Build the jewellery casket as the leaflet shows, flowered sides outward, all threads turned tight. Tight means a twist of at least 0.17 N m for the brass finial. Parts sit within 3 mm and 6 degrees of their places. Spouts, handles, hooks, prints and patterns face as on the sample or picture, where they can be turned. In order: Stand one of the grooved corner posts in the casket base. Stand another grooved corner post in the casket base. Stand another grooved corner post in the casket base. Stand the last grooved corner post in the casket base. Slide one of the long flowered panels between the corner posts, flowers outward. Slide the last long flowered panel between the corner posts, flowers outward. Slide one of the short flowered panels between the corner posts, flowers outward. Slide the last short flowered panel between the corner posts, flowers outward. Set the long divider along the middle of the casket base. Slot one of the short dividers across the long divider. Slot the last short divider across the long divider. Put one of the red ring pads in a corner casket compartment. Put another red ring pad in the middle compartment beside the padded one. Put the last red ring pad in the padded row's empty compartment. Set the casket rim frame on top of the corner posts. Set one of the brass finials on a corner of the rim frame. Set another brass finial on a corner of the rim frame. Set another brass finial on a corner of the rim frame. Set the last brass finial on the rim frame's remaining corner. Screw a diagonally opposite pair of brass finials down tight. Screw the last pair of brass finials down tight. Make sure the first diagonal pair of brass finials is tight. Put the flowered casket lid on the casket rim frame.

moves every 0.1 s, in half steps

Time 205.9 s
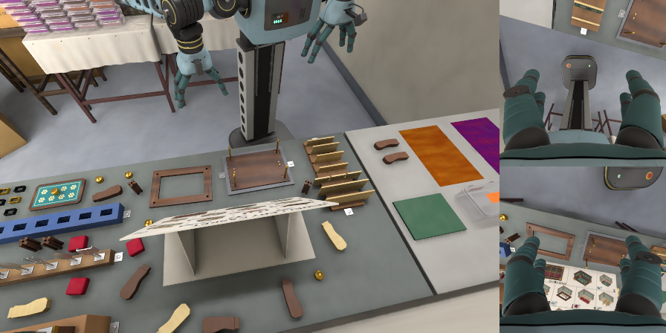C555 R465607386500600500591500541112t519434631i519566631m481566631r481434631e417562444 L557591414500600500409500458112t519566631i519434631m481434631r481566631e612548466

R502498504t500501500i500499500m500499500r500501500 L502500504t500499500i500501500m500501500r500499500
Rt500512500i500488500m500488500r500512500 L513504513t500488500i500512500m500512500r500488500
L535514529
Rt500511500i500489500m500489500r500511500 L562526552t500489500i500511500m500511500r500489500
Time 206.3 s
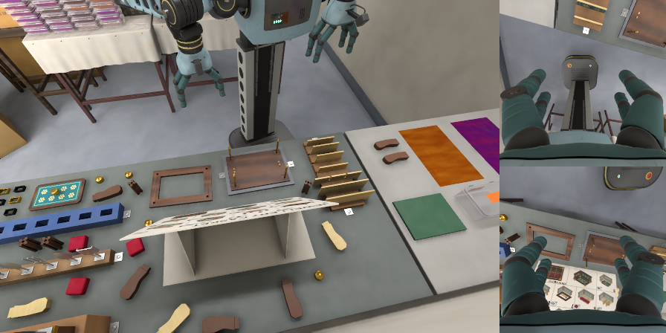C555 R465607386500600501591499541094t519445631i519556632m481556632r481444632e417562444 L560593416500600500409500458095t519555631i519444631m481444631r481556631e614548468

Rt500511499i500490499m500490499r500510499 L587538570t500489500i500511500m500511500r500489500
Rt500511500i500490500m500490500r500510500 L603546585t500489500i500511500m500511500r500489500
R500498504t500511500i500489500m500489500r500511500 L611550592t500489500i500511500m500511500r500489500
R493502499498512501500t500512500i500489500m500489500r500511500 L613552595t500489500i500510500m500510500r500489500e602538601
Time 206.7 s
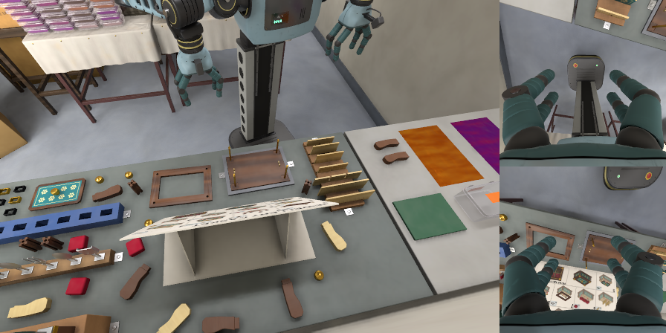C555 R466607386500600501591499541070t519458631i519544631m481544631r481456631e417562444 L577600430500600499409499458070t519542631i519456631m481456631r481544631e632552479

R485510492498530501500t500512500i500489500m500489500r500511500 L614552597t500489500i500511500m500511500r500489500e592540612
R474518484498558501500t500512500i500489500m500489500r500511500 L616554596t500489500i500511500m500511500r500489500e582544622
R463526476498582501500t500511500i500488500m500488500r500512500 L616554596t500495500i500511500m500511500r500489500
R455532469496602502500t500505500i500488500m500488500r500512500 L616554596t500495500i500505500m500505500r500495500
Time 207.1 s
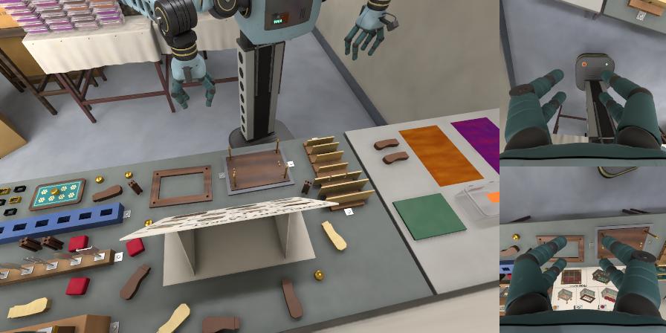C555 R461611383500600500600500506042t519473631i519531632m481531632r481469632e417561445 L597610446500600499409499458047t519531631i519468632m481468632r481532632e647560500

R448538463496614502500t500504500i500495500m500495500r500505500 L616552596i500505500m500505500r500495500
R445540463496622502500i500498499m500498499r500502499 L616552596t500491498i500512497m500512497r500488497
R443540462496626500500t500508498i500490497m500490497r500510497e506490495 L616552596t500497499i500503499m500503499r500497499
R442540460494626501500t500502499i500497499m500497499r500503499 L612552594t500501500
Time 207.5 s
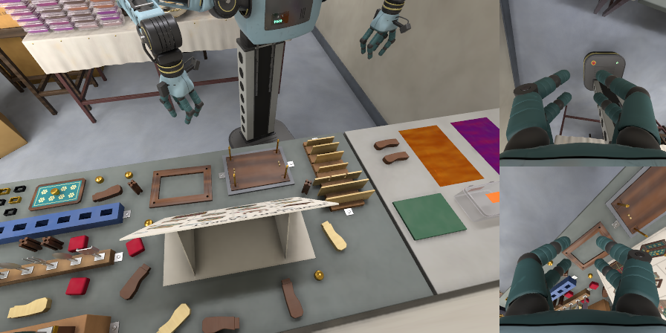C555 R452618376499600499579500439029t519478630i519523630m481523630r481477630e417560445 L616619462499600499409499458034t519525630i519475630m481475630r481525630e652572526

R442540460494626501500t500506498i500490498m500490498r500510498 L608550589t500503501
R442542460493626499500t500497501i500502501m500502501r500498501 L592544577r500502501
R444542459493628499500 L572534562
R444542459493628499500e505514479 L548522541
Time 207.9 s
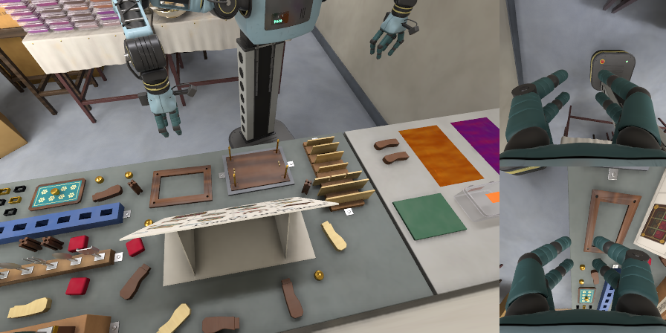C555 R442625368498600497516497401030t519476631i519523631m481523631r481477631e418561442 L631626474499600500409499458039t519528631i519472631m481472631r481528631e648581547

R443542457493626499500e506518477 L525510523
R443542457492626497500
R443542457489626496500
R444542459489626496500
